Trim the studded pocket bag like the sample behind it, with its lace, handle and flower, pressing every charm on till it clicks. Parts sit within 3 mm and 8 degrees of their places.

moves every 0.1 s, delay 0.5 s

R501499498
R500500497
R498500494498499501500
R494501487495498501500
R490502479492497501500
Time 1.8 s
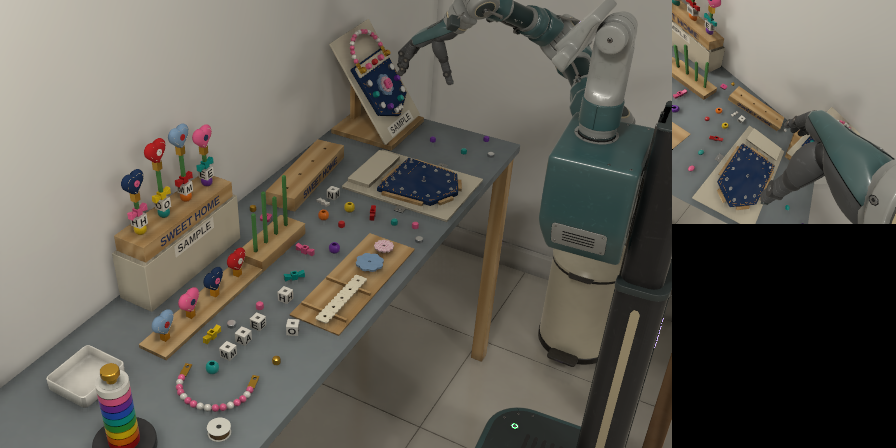C535 R547705690500600499411501546096t515488623i521606624m504606625r487607622l472604602e633695716

R487503469488496501500e490499499
R485504460484496502500e491498499
R484502452480495502500e487499498
R483501444476495500500e482499497
R484499437472496498500e479498496
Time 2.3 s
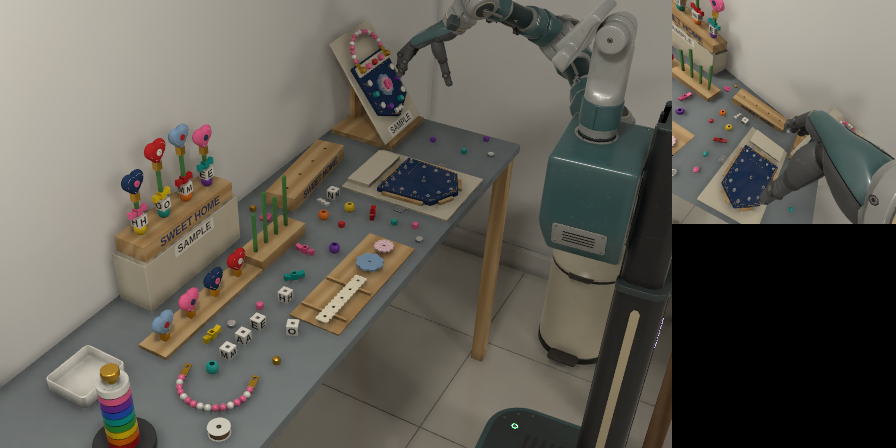C535 R546705688499600496411501545096t515488623i521606624m504606625r487607622l472604602e632696716

R486494430468497496500e477501496
R489489425463497493500e475503495
R491484422460499490500e473502493
R493477422457501485500e471502491
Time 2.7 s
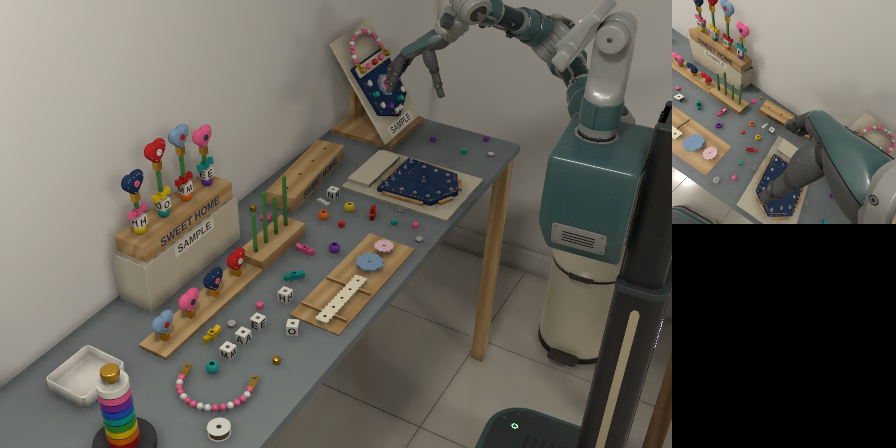C535 R540706671498596474408508538096t515488623i521606624m504606625r487607622l472604602e627695716

R493471424455502479500e469502489
R491466429453504474500e468502487
R488462436452506468500e467504485
R483462443453507462500e466506483
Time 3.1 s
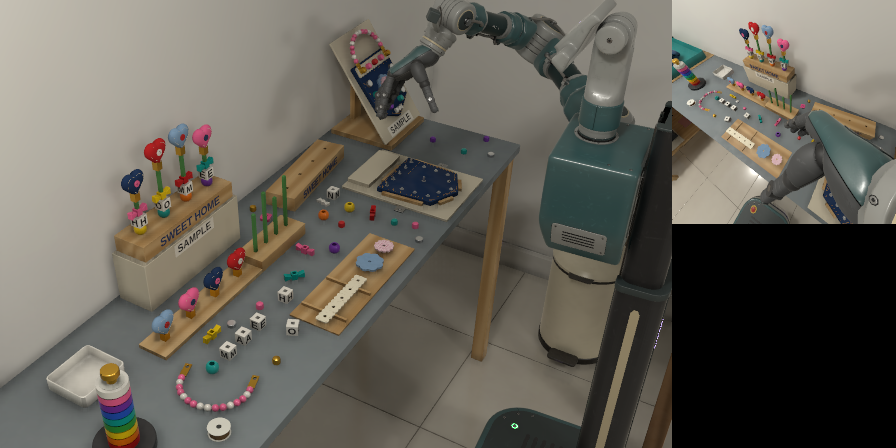C535 R533704642505575434407528525096t515488623i521606624m504606625r487607622l472604602e616694714

R475465451454508456500e465507480
R467472458455510452500e465509478
R459483465457511447500e466509476
R454498470459511444500e467510474
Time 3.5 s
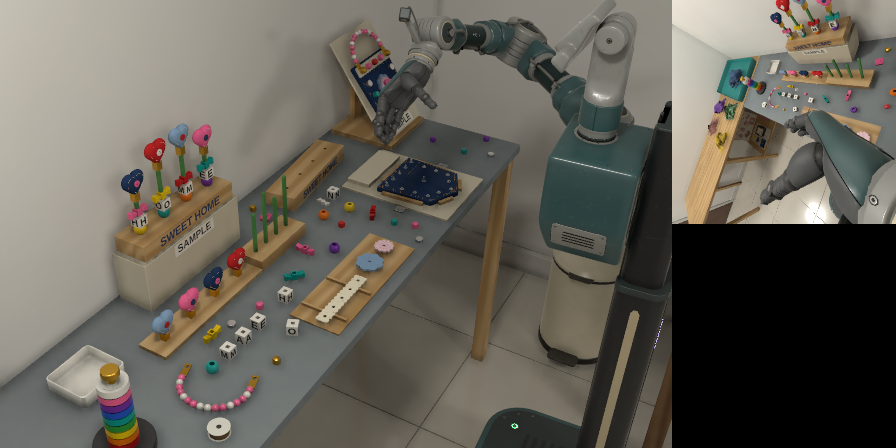C535 R529690609515517403420560499096t515488623i521606624m504606625r487607622l472604602e602694709

R451513473462512441500
R453525476464514440500
R458532479467515442500
R466532484469517444500
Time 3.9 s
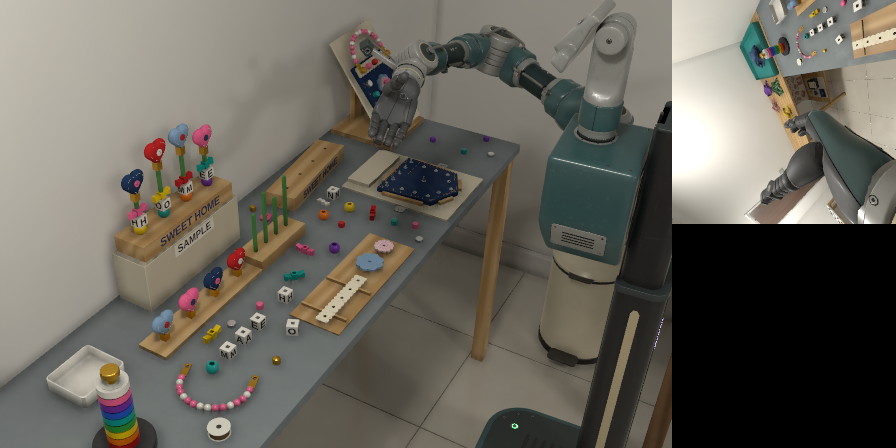C535 R518673589491449415462581455096t515488623i521606624m504606625r487607622l472604602e587696701

R475529488471518447500e481501473
R485525491473519450500e483499473
R494525493475519452500e487495477
R502527496477520453500e490492480
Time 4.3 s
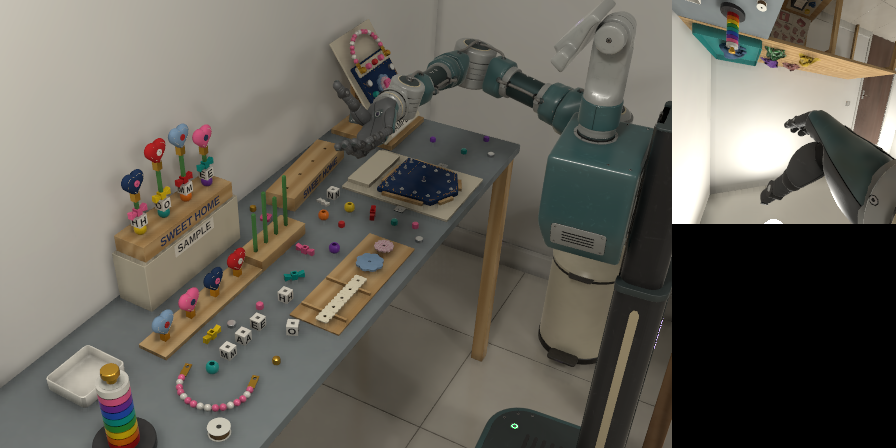C535 R495676580430443457510552415096t515488623i521606624m504606625r487607622l472604602e573699689

R508530502478522454500e493491484
R511529507479523456500e496489488
R511526512480524460500e499489493
R510521514482525466500e500489495
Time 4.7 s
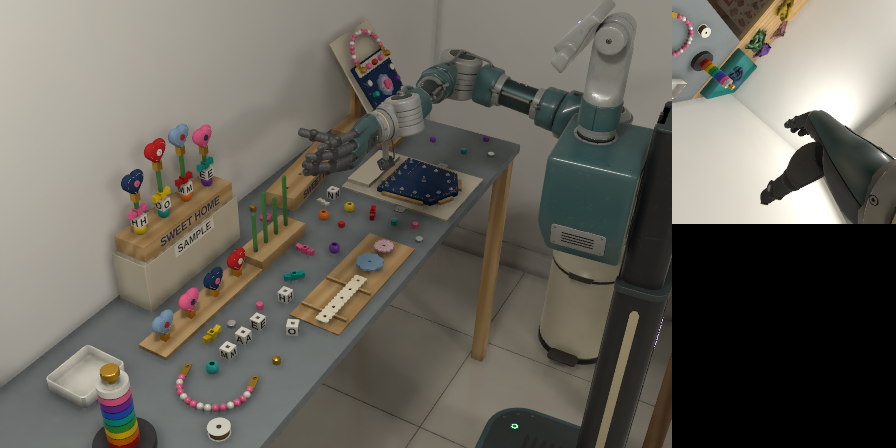C535 R482691577400501493507501400096t515488623i521606624m504606625r487607622l472604602e564699677

R510517514485524470500e501489497
R511513513487523474500e501491498
R511511512488522478500e502492500
R510507510490520481500e501492498
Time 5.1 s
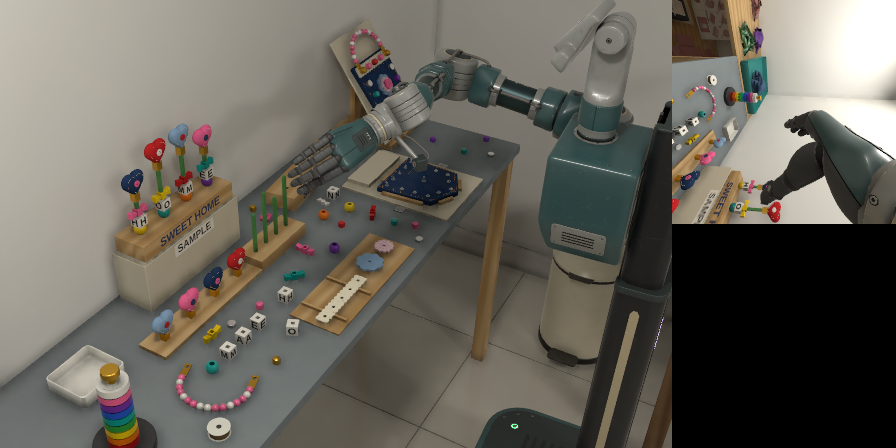C535 R485706578424564510467475409096t515488623i521606624m504606625r487607622l472604602e561695670

R509505509492518484500e502491499
R508504507494515486500e501494499
R507503505495513489500e501496499
R506501503496510491500e500497498
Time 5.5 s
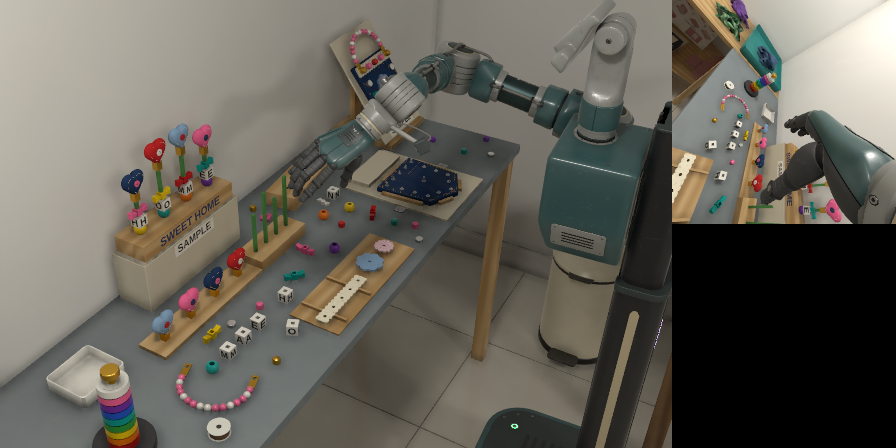C535 R491715584464593511428480434096t515488623i521606624m504606625r487607622l472604602e561691669

R505501502497507494500e500498499
R504500501499504497500
R502500500500502499500
hold
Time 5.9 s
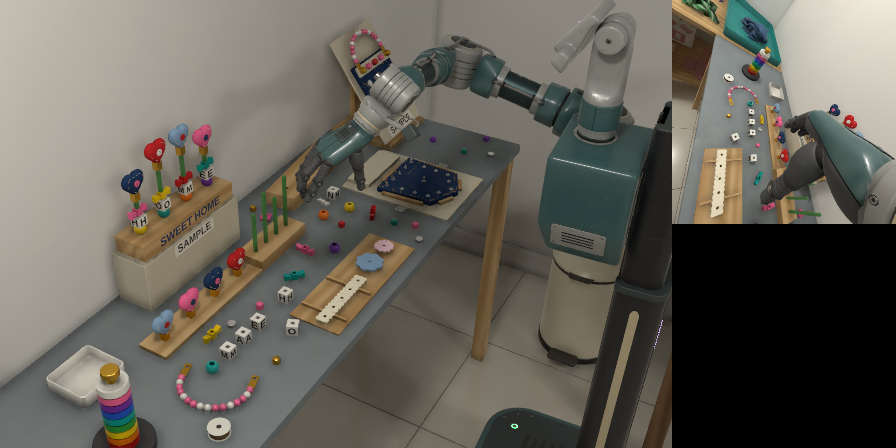C535 R496718588490599504410493458096t515488623i521606624m504606625r487607622l472604602e562687669

hold
hold
hold
hold
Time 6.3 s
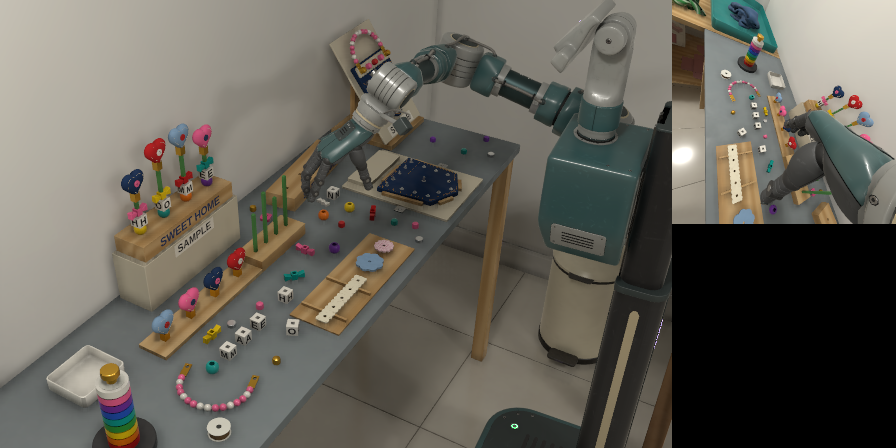C535 R498719589500600500405500468096t515488623i521606624m504606625r487607622l472604602e562686669

R502500499
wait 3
R500504499500502500500t500504501i500496501m500496500r500496500l500497502
R501510499500505500500t500510501i500490501m500490500r500490500l500493504
R501518498500508500500t500511501i500488501m500488500r500488500l500491504
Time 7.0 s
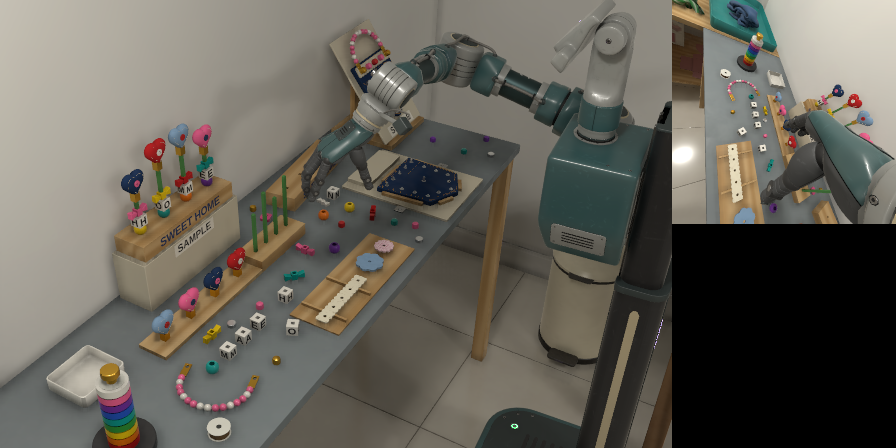C535 R498718589500600500405500469096t515488623i521606624m504606625r487607622l472604602e562686669

R501524498500510500500t500513500i500488500m500488500r500488500l501491504
R501529499500512500500t500512500i500489500m500488500r500488500l501492503
R501531499500513500500t500512500i500489500m500488500r500488500l500491502
R501531499500514500500t500513500i500489500m500488500r500488500l500488501e495508493
R502531499500514500500t500511500i500489500m500488500r500489500l500487500e495508492
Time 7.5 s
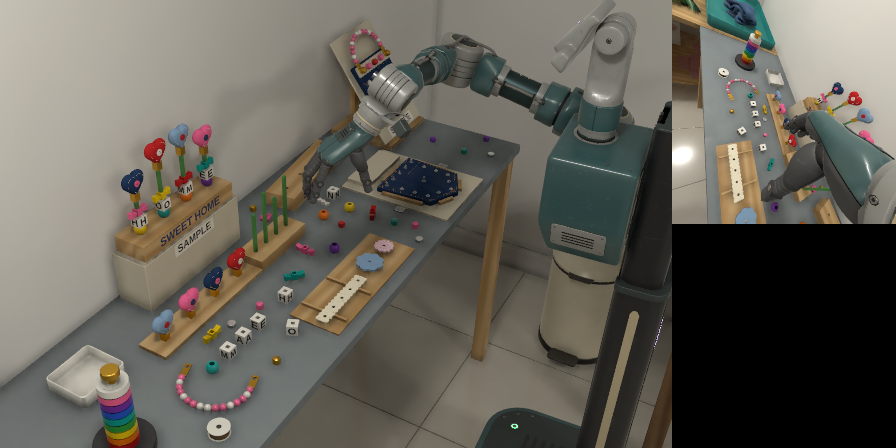C535 R498720589500600500404500471096t515490624i521603625m504604625r488604622l472603603e562686669

R502531499500514500500t500511499i500495499m500497499r500495500l500494500e494510491
R501532498500514500500t500498500i500498500m500499500l500499500e493513489
R501532499500514500500t500501500i500498500m500498500r500498500l500499500e493514488
R501532499500514500500t501514498i500491499m500494500l500498500e493524490
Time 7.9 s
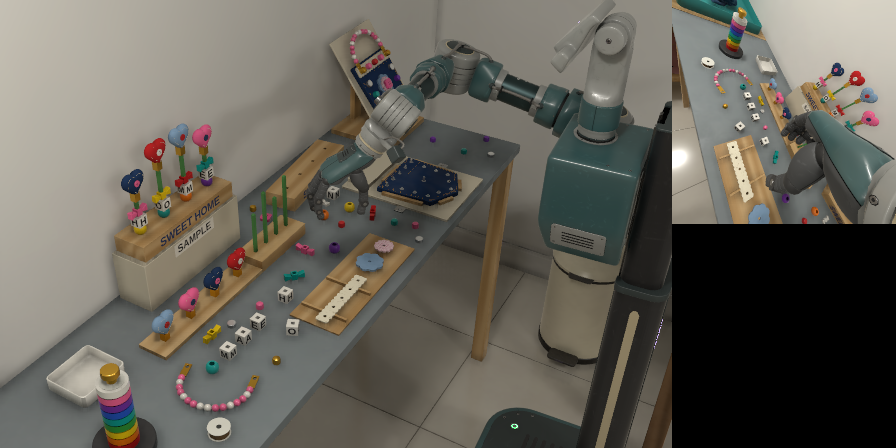C535 R498732589500600500401500489062t515508624i521585626m504586625r488586622l473589609e560690667

R501531500500514500500t500501500i500499500m500499500e493530490
R501531499500514499500t500498500m500499500e494529489
R501532499500514499500
R501532499500513500500i500501500
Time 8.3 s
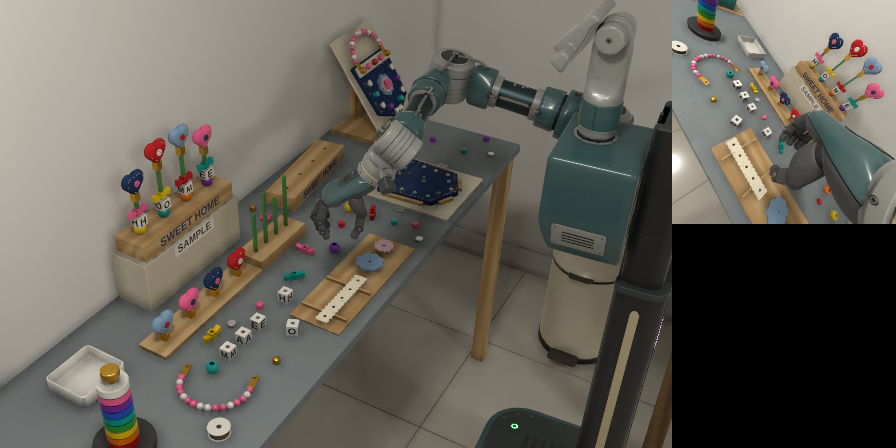C535 R499745588500600500400500509041t515520624i521576625m504577625r488576622l472578609e558694664

R501530500501513500500e499539490
R502527499501512500500m500501500e500544488
R501524500500510500500
R501518499500507500500
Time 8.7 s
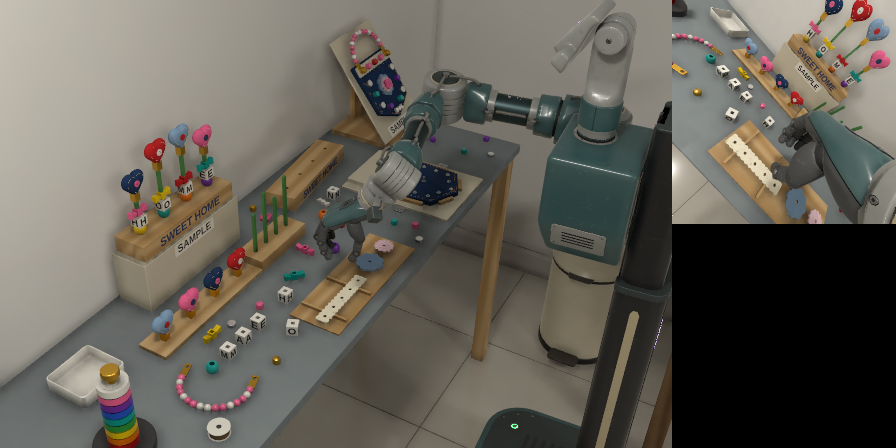C535 R499759588501600499405501530036t515522624i521573625m504574625r488574622l472577609e555705659

R501513500500504500500
R501509499500502500500
R501504500
R501501500
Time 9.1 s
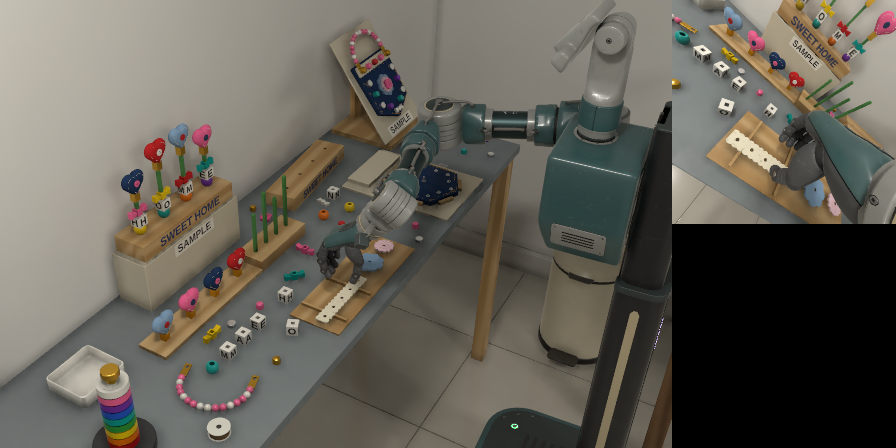C535 R499770588502600499411502545038t515520624i521574625m504573625r488574622l472577609e554719654

hold
hold
R501504497500500501500
R501509495e501511495
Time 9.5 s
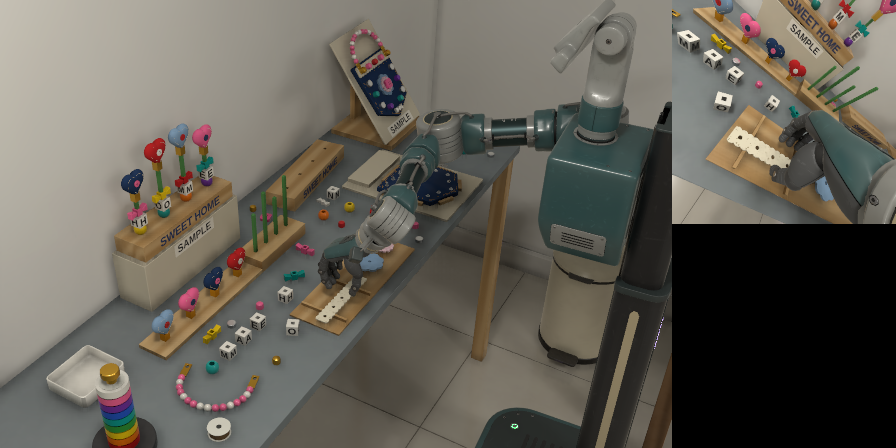C535 R499778588502600499416502554039t515520624i521574625m504574625r488574622l472577609e554724652

R501511495500499501500e503516497
R501511498e503515498
R501509500e502510499
R501507500
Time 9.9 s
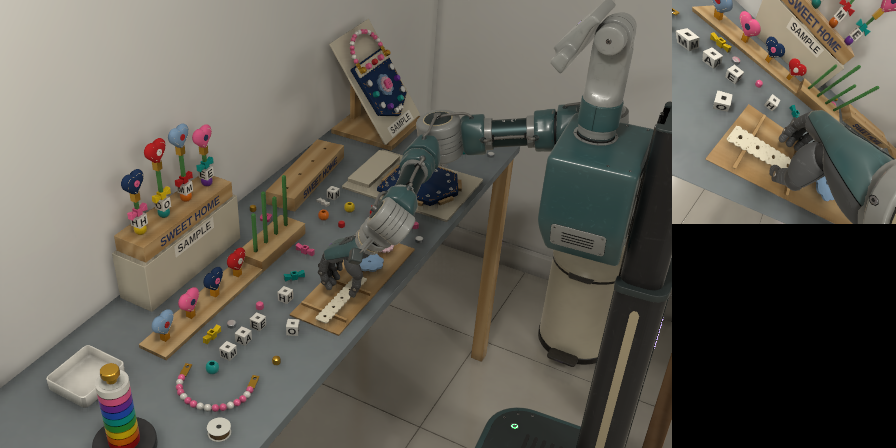C535 R499778588501600499416502554039t515520624i521574625m504574625r488574622l472577609e554724652

hold
hold
Rt500502500i500498500m500498500r500497500l500497500
Rt500504500i500495500m500495500r500495500l500495500
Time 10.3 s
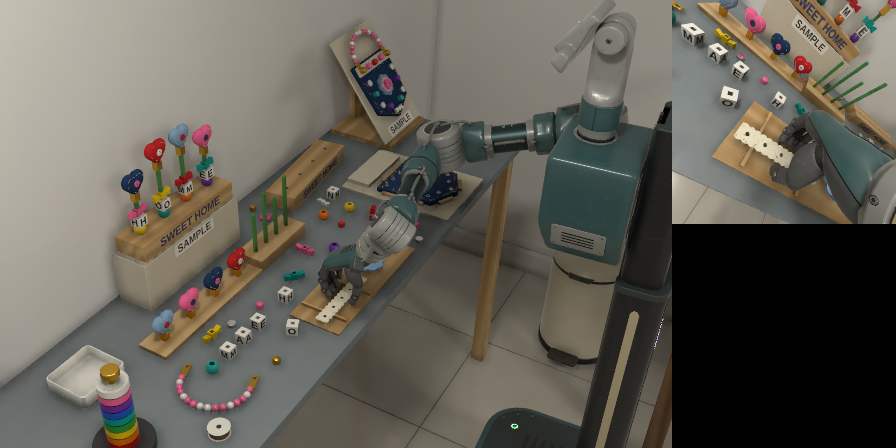C535 R499783587500600499415501553039t515520624i521574625m504574625r488574622l472577609e555729651

Rr500495500l500495500
Rt500503500i500495500m500495500r500495500l500495500
Rt500503500i500495500m500495500r500495500l500495500
Rt500503500i500495500m500495500r500495500l500495500
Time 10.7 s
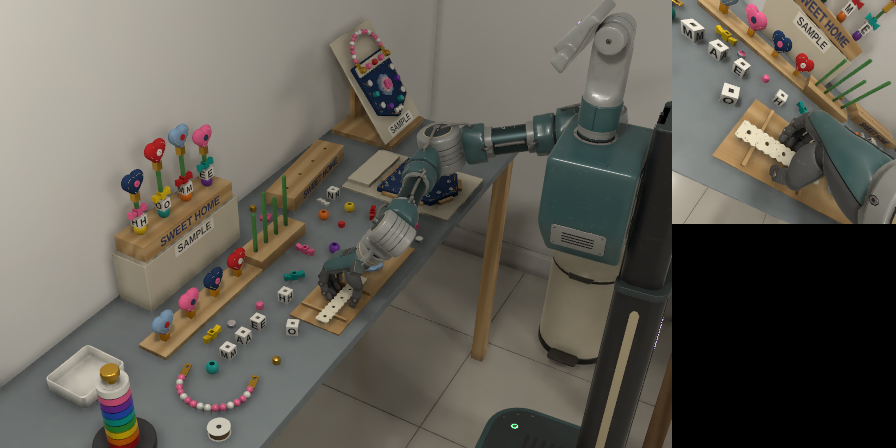C535 R499784587500600499415501553038t515520624i521574625m504574625r488574622l472576609e555731651

Rt500499500i500495500m500495500r500495500l500495500
Rt500501500i500499500m500500499r500495500l500495500
Rt500506499i500498499m500501500r500497500
Rm500501500r500499500
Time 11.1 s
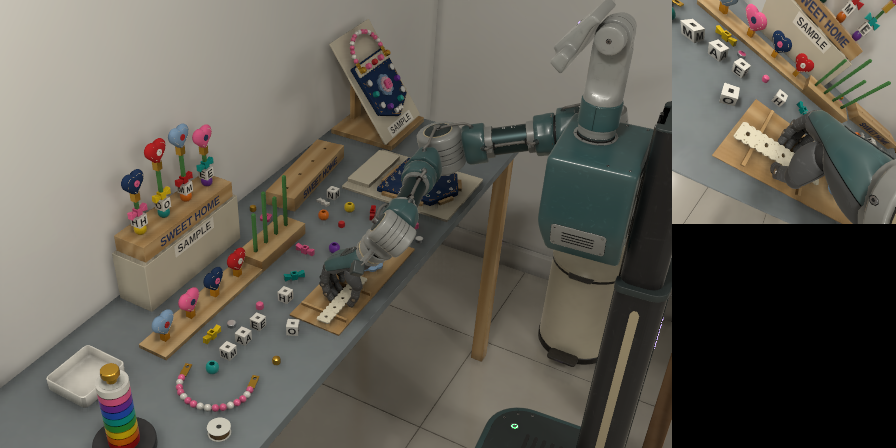C535 R499784587500600499415501553029t515524624i521568625m504568625r488568622l472570609e555730651

Rt500508499i500498499m500499500
R500496500
R500492500t499505499
R501490499t499505499r500498499
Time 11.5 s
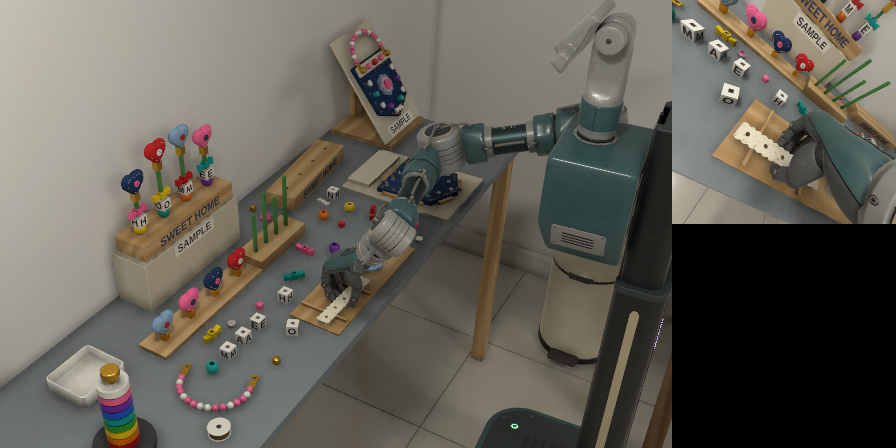C535 R499784587500600499415501553027t516523625i521565626m504565625r487563622l472563609e555730651

R501491499
R501494499
hold
hold
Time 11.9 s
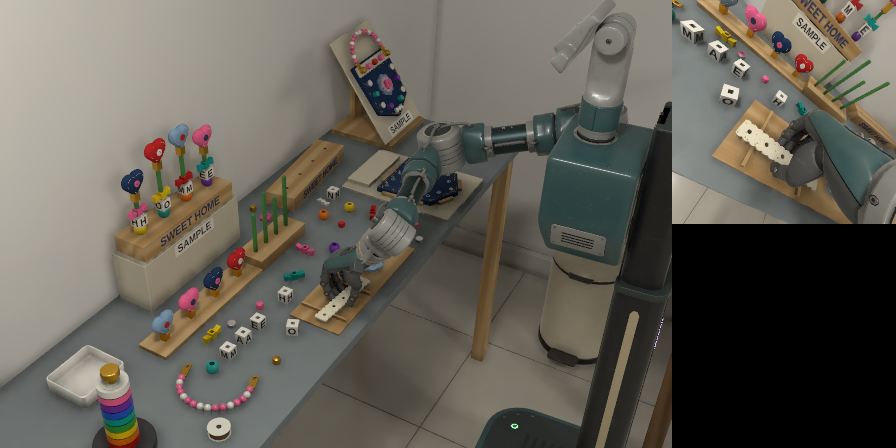C535 R499784587500600499415501553026t516525624i521566625m504565625r487563622l472562609e555730651

hold
R501494502
R502487505
R505483513
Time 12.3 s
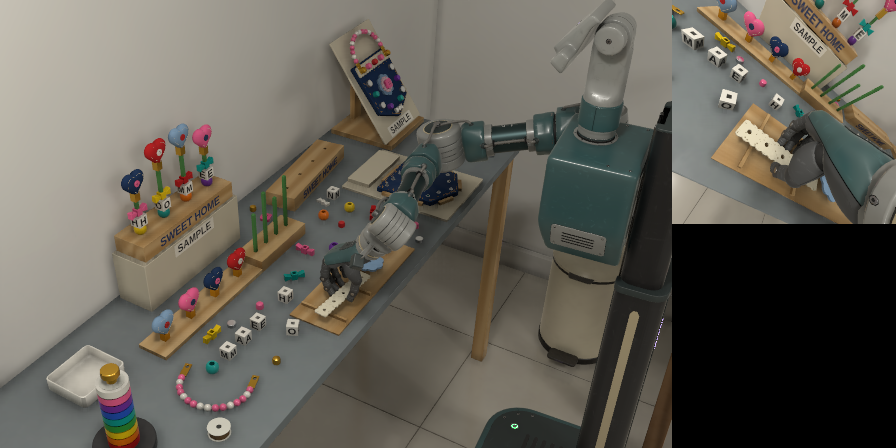C535 R499780587500600499415501553026t516525624i521566625m504565625r487563622l472562609e555729651

R508484522
R511487533e508492533
R513490541e513493541
R514494548e518496546
R516498550e523498548
R516500551e527498548
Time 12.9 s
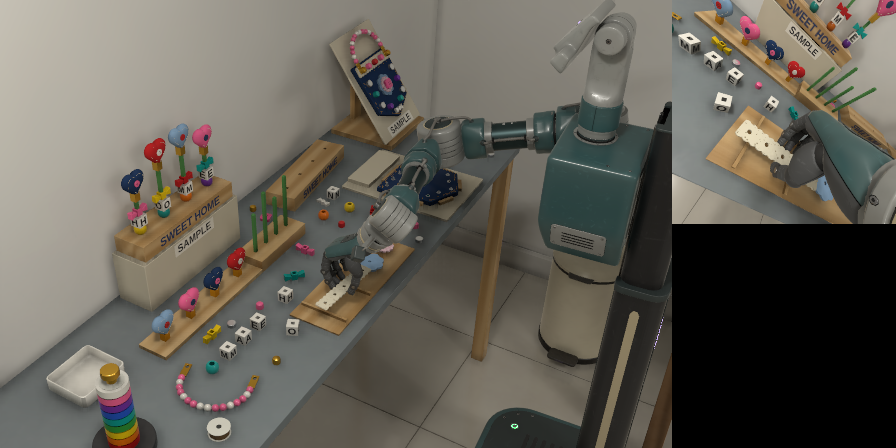C535 R500776589500600499415501553026t516525624i521566625m504565625r487563622l472562609e555727654

R516500551
R516500551
R516500550
R516500550e538496538
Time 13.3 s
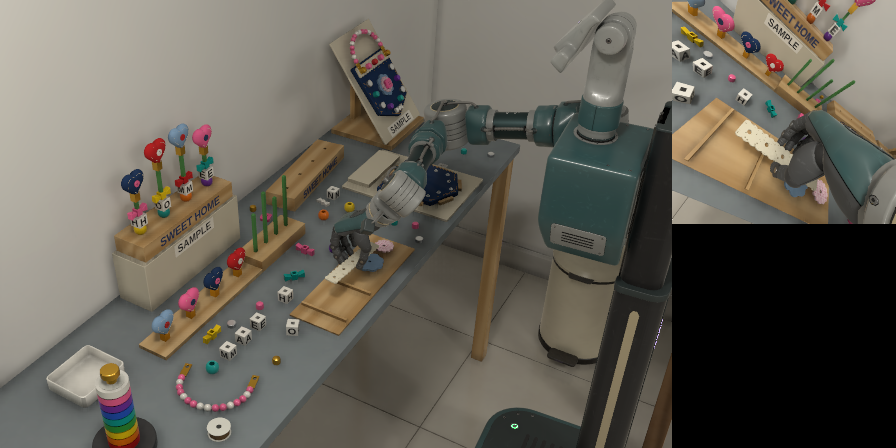C535 R505772606500600499415501553026t516525624i521566625m504565625r487563622l472562609e561724670

R516500550e541492537
R516499550
R515499550
R515500550
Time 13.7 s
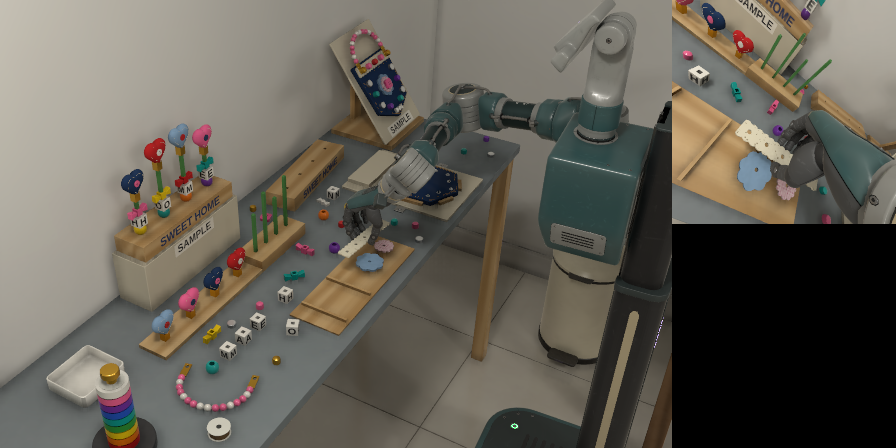C535 R511772625500600499415501553026t516525624i521566625m504565625r487563622l472562609e574724689

R515500550
R516500551e548492520
R516499551e547492516
R515499550t498505499e544493512
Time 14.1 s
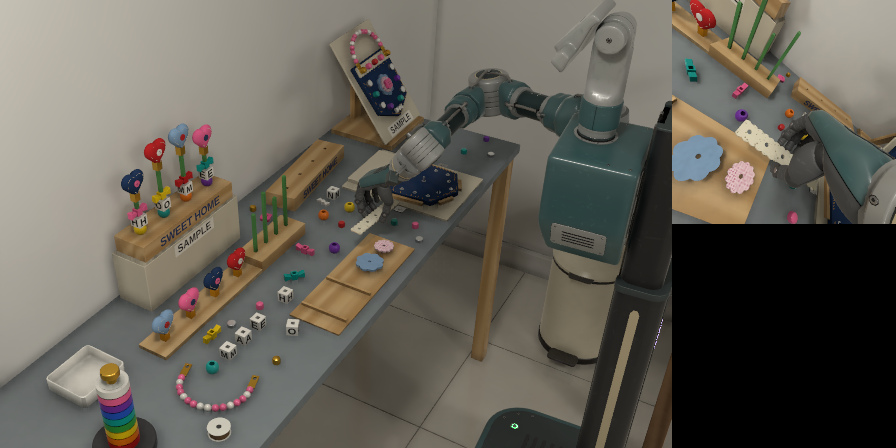C535 R519772649500600499415501553026t516525624i521566625m504565625r487563622l472562609e592722704

R515500549e542493509
R514500548
R514500545
R513501540
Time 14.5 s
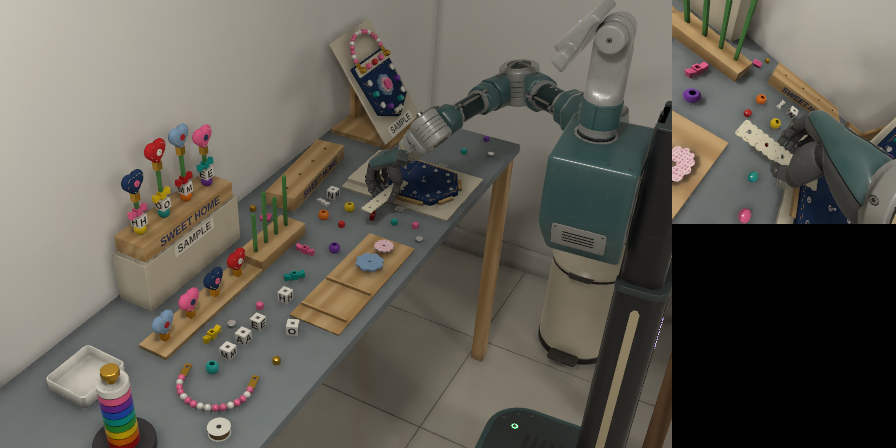C535 R525772671500600499415501553026t516525624i521566625m504565625r487563622l472562609e611720713

R511501534
R508503526
R506505520500501500500
R504508510
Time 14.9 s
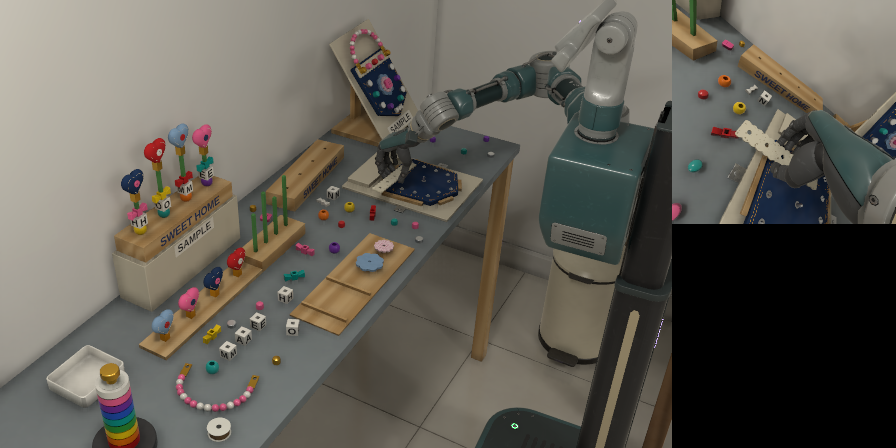C535 R532772693500600499415501553026t515525624i521566625m504565625r487563622l472562609e629717717

R502509503500500500500
R500506498
hold
hold
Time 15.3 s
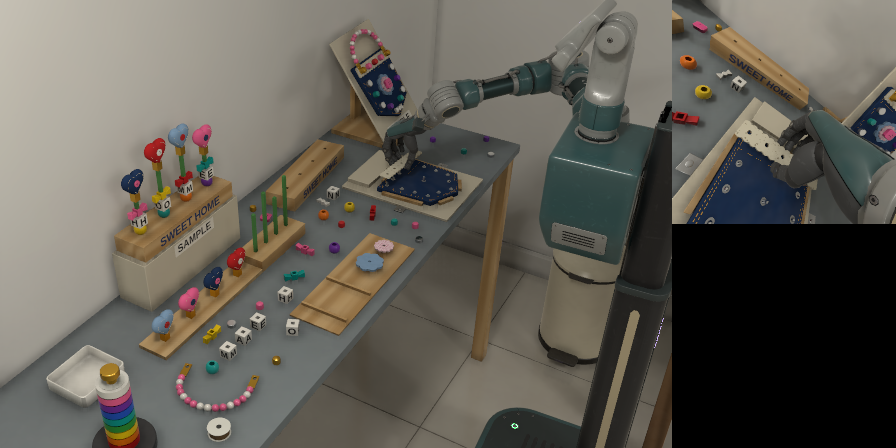C535 R537773708500600499415501553026t515525624i521566625m504565625r487563622l472562609e639716717

hold
hold
hold
hold
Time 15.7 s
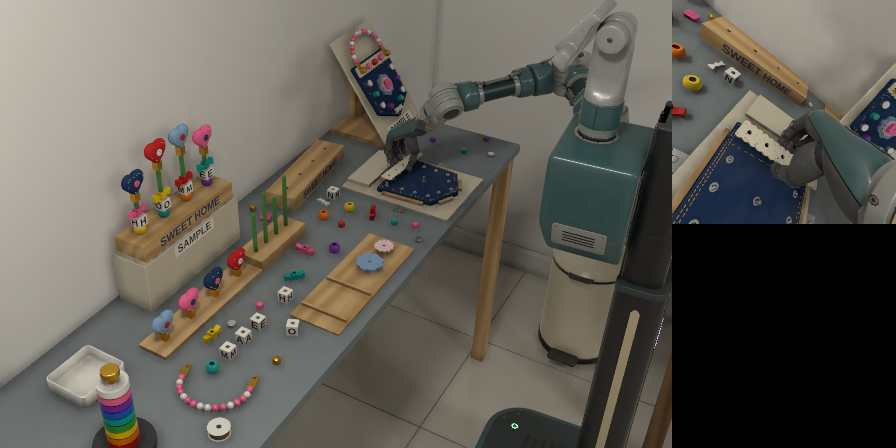C535 R538777711500600498415501553026t515525624i521566625m504565625r487563622l472562609e641717717

hold
R497501498501497499500
R494504498502494499500
R495506498502495499500t500506499
R499507499
R501505499
R501504499
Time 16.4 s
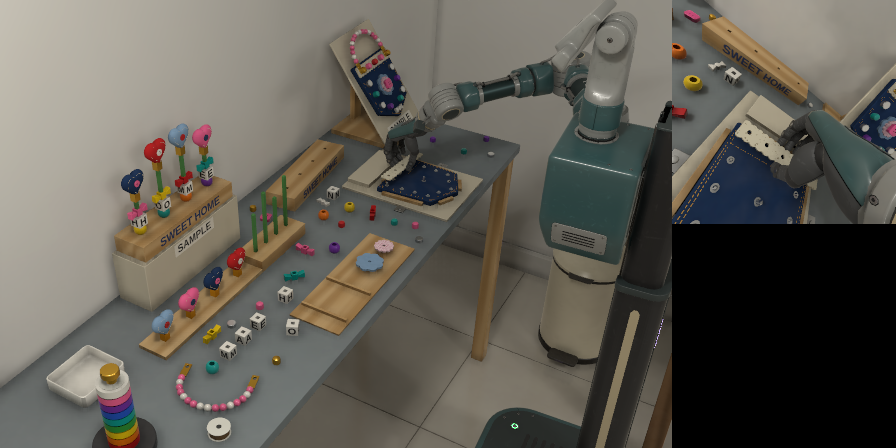C535 R538777711500600499415501553026t515525624i521566625m504565625r487563622l472562609e641717717

hold
hold
hold
Rt500503499i500499500r500499500
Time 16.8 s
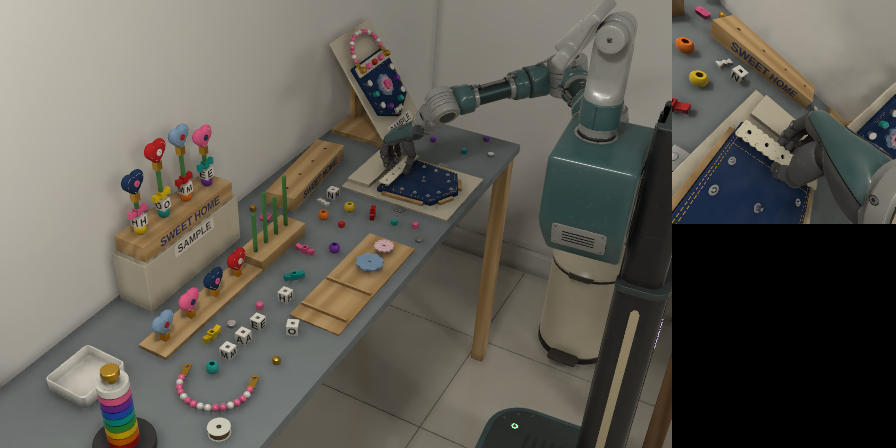C535 R536779711502600501412501548026t515525624i521566625m504565625r487563622l472562609e639718717

Rt500501500i500499500m500499500r500499500
R500498499t500499500i500501500m500501500r500501500l500501500
Rt500498500i500502500m500502500r500502500l500502500
Rt500498500i500503500m500503500r500503500l500503500
Rt500497500i500503500m500504500r500503500l500504500
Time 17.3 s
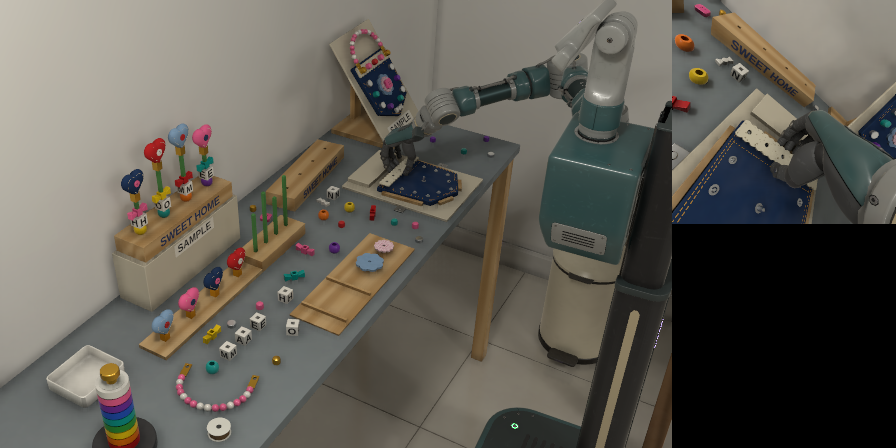C535 R536780711502600501412501548026t515525624i521566625m504565625r487563622l472562609e639718717

Rt500499500i500503500m500504500r500507500l500508500
Rl500508500
Rt500501500r500504499
hold
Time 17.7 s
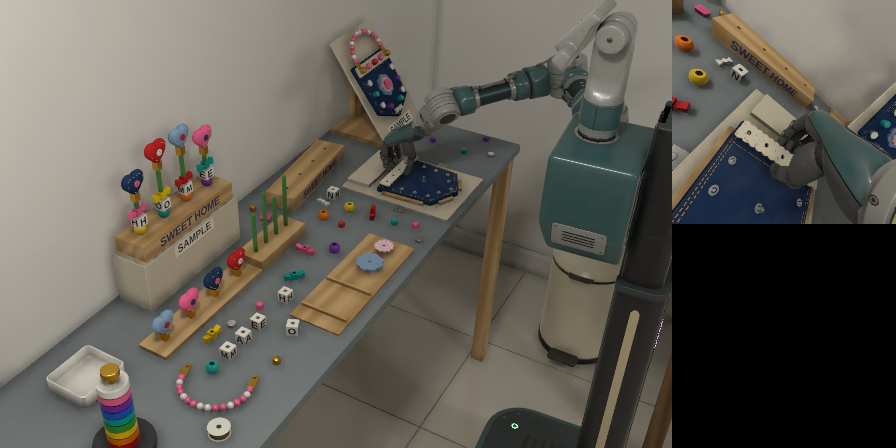C535 R536780711501600501412501548029t515523625i521567625m504567625r487565622l472564609e639718717

hold
hold
R501496498
R501492498
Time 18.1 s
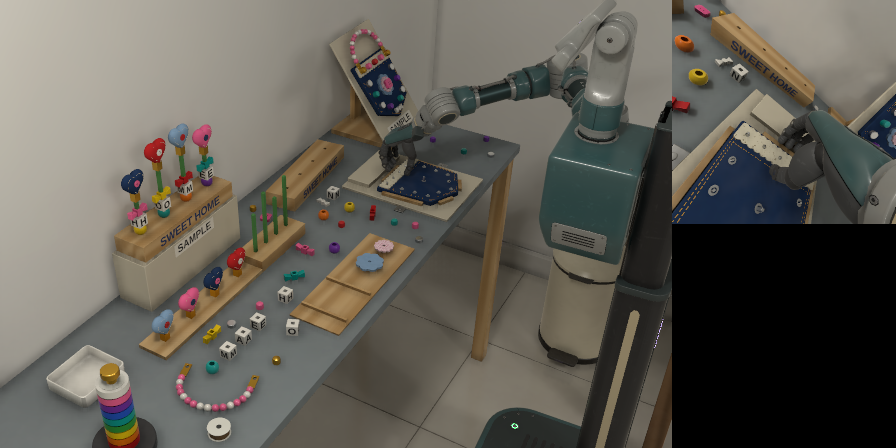C535 R536780711501600501412501548035t515521625i521571625m504571625r487572622l472572609e639718717

R500486499
R500479499e502490501
R500477499
R501480499
R501487499
hold
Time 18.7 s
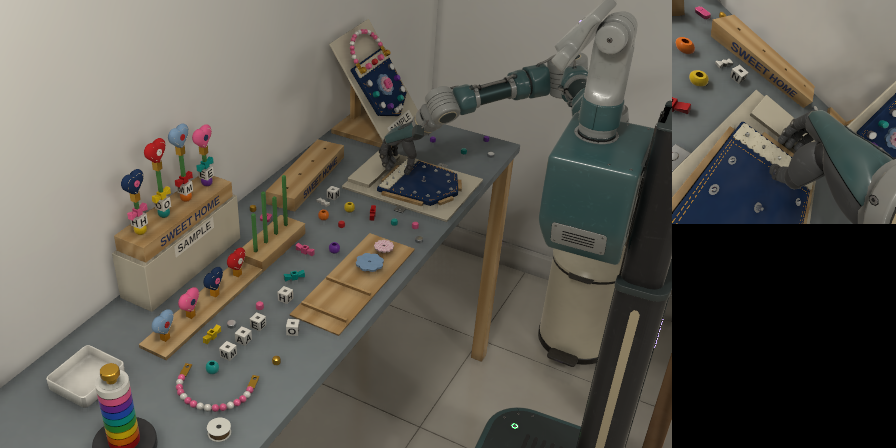C535 R536779711501600501412501548034t515522625i521571625m504571625r487572621l472573609e639718717

hold
hold
Rt500499500i500502500
Rt500492501i499511502m500492496r501494498l501499500
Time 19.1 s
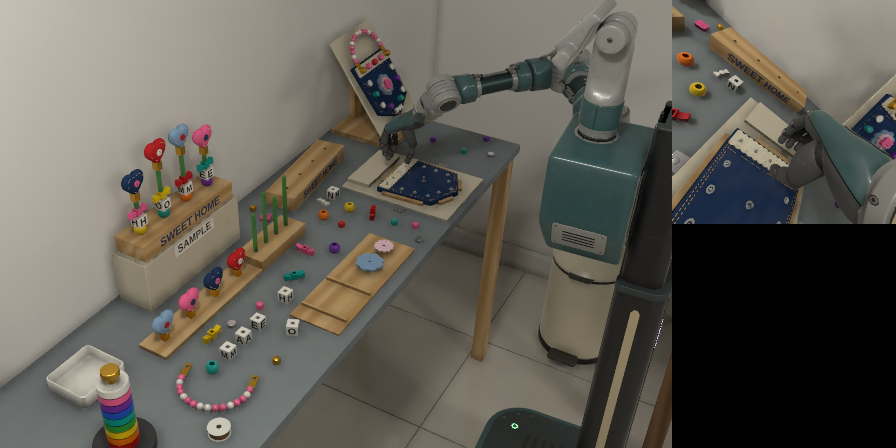C535 R536770711501600501412501548034t515522625i521571625m504571625r487572621l472573609e639714717

Rt500480501i497523501m501476477r501481487l503486496
Rt500472499i495528498m502475462r502471468l506469480
Rt500475497i495522496m501485462r502475454l506469463
Ri497512497m501495477r501490462l501483458
Rr501499479l502496475
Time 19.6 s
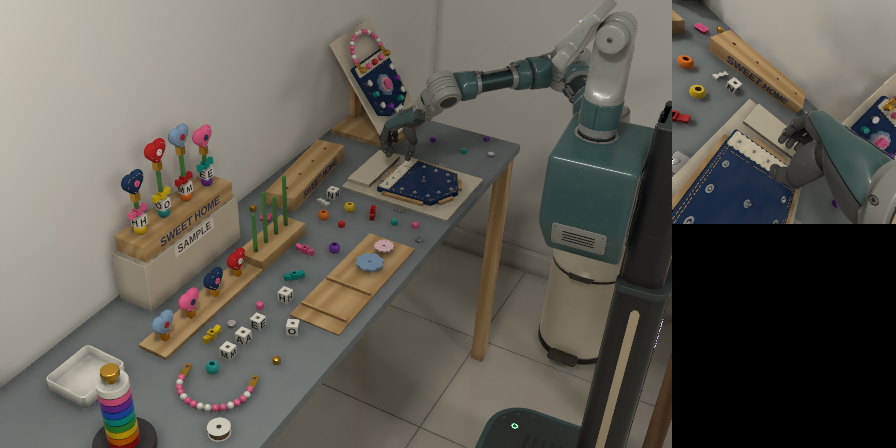C535 R536769711502600501412501548034t515522625i521571625m504571625r487572621l472573609e639714717

Rm500499494l501501489
Rt500499500m500500495l500501497
Rr500500499l500501497
hold
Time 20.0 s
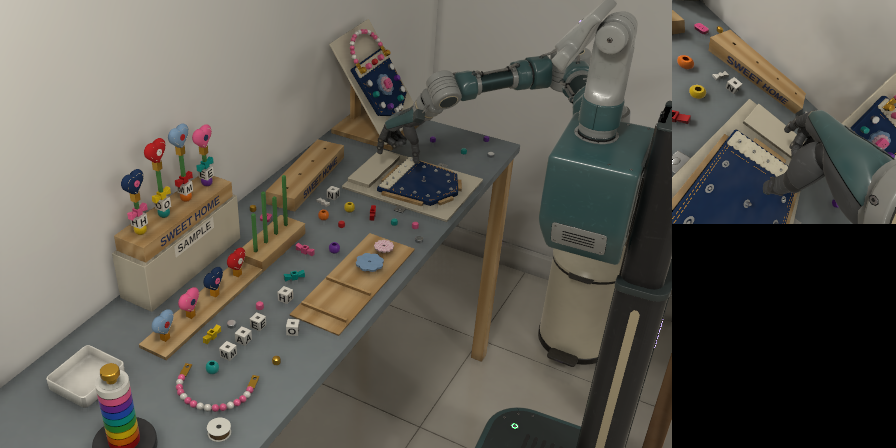C535 R536769711502600501412501548063t515495624i516601625m506544587r489541588l477542588e639714717

hold
hold
hold
hold
